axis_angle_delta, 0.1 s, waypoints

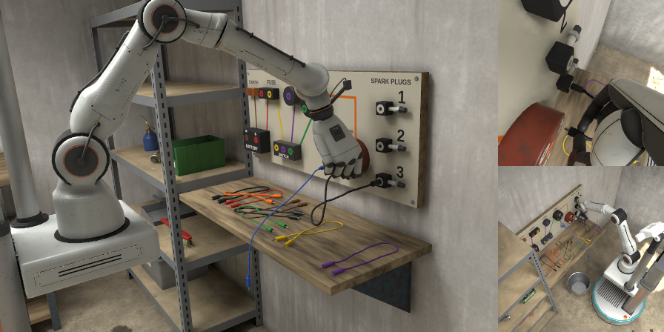R 751 -107 940, 33 48 -82, 1 -87 -50, 1, tips 25 49 155, 26 78 157, 9 64 89, -15 62 79, -32 59 72. Base. Camera -118 -1049 1315, 49 83 -26, 85 -52 -7

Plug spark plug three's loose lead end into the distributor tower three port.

position: 0.6 0.1 0.2; rotation: 0.16 -0.35 -0.92 0.1; gripper: 0.0; thumb: 0.3 1.2 -0.5; index: 0.2 -1.2 -0.6; middle: 0.0 0.0 -0.1; ring: 0.0 0.0 0.0; little: 0.0 0.1 -0.1
base: 0.0 0.0 0.0
